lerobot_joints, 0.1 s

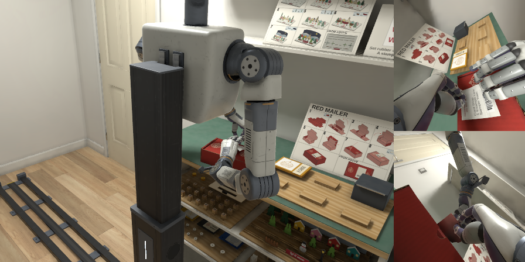R joints -7 13 -58 82 49 51 -64, 390 49 965, 91 17 -37, 28 39 88, 0, tips 22 51 120, 22 62 125, 4 57 122, -13 73 122, -32 91 109. L joints 48 41 -82 102 53 -40 3, 466 70 968, 0 0 -100, -49 87 0, 0, tips 15 -42 124, 21 -51 126, 4 -50 125, -12 -51 122, -28 -53 109. Torso joints 925. Base. Camera -679 -656 1590, 69 60 -40, 67 -74 4
{"right_j1.pos": -7.1, "right_j2.pos": 12.9, "right_j3.pos": -58.4, "right_j4.pos": 82.1, "right_j5.pos": 49.2, "right_j6.pos": 50.9, "right_j7.pos": -64.1, "right_grip.pos": 0, "right_thumb_x.pos": 21.6, "right_thumb_y.pos": 51.5, "right_thumb_z.pos": 119.9, "right_index_x.pos": 21.6, "right_index_y.pos": 62.0, "right_index_z.pos": 124.6, "right_middle_x.pos": 4.4, "right_middle_y.pos": 57.4, "right_middle_z.pos": 121.8, "right_ring_x.pos": -12.8, "right_ring_y.pos": 72.8, "right_ring_z.pos": 121.8, "right_little_x.pos": -32.0, "right_little_y.pos": 91.5, "right_little_z.pos": 108.7, "left_j1.pos": 47.8, "left_j2.pos": 41.2, "left_j3.pos": -82.1, "left_j4.pos": 101.7, "left_j5.pos": 53.1, "left_j6.pos": -40.1, "left_j7.pos": 2.5, "left_grip.pos": 0, "left_thumb_x.pos": 14.8, "left_thumb_y.pos": -41.6, "left_thumb_z.pos": 123.7, "left_index_x.pos": 21.3, "left_index_y.pos": -51.5, "left_index_z.pos": 125.7, "left_middle_x.pos": 3.7, "left_middle_y.pos": -49.6, "left_middle_z.pos": 124.6, "left_ring_x.pos": -12.4, "left_ring_y.pos": -50.8, "left_ring_z.pos": 121.6, "left_little_x.pos": -27.7, "left_little_y.pos": -52.9, "left_little_z.pos": 109.5, "t1.pos": 924.7, "forward.pos": 0.0, "left.pos": 0.0, "turn_left.pos": 0.0}

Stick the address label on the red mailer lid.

{"right_j1.pos": -7.3, "right_j2.pos": 13.0, "right_j3.pos": -58.4, "right_j4.pos": 82.1, "right_j5.pos": 49.1, "right_j6.pos": 51.0, "right_j7.pos": -64.1, "right_grip.pos": 0, "right_thumb_x.pos": 21.3, "right_thumb_y.pos": 56.7, "right_thumb_z.pos": 117.3, "right_index_x.pos": 21.7, "right_index_y.pos": 54.5, "right_index_z.pos": 121.3, "right_middle_x.pos": 4.6, "right_middle_y.pos": 55.8, "right_middle_z.pos": 121.1, "right_ring_x.pos": -12.9, "right_ring_y.pos": 72.7, "right_ring_z.pos": 121.8, "right_little_x.pos": -31.8, "right_little_y.pos": 92.7, "right_little_z.pos": 108.6, "left_j1.pos": 47.6, "left_j2.pos": 41.1, "left_j3.pos": -82.2, "left_j4.pos": 101.1, "left_j5.pos": 53.2, "left_j6.pos": -39.6, "left_j7.pos": 2.1, "left_grip.pos": 0, "left_thumb_x.pos": 15.4, "left_thumb_y.pos": -44.0, "left_thumb_z.pos": 123.4, "left_index_x.pos": 21.2, "left_index_y.pos": -48.8, "left_index_z.pos": 124.7, "left_middle_x.pos": 3.7, "left_middle_y.pos": -49.3, "left_middle_z.pos": 124.4, "left_ring_x.pos": -12.4, "left_ring_y.pos": -50.7, "left_ring_z.pos": 121.6, "left_little_x.pos": -27.6, "left_little_y.pos": -52.9, "left_little_z.pos": 109.5, "t1.pos": 924.7, "forward.pos": 0.0, "left.pos": 0.0, "turn_left.pos": 0.0}
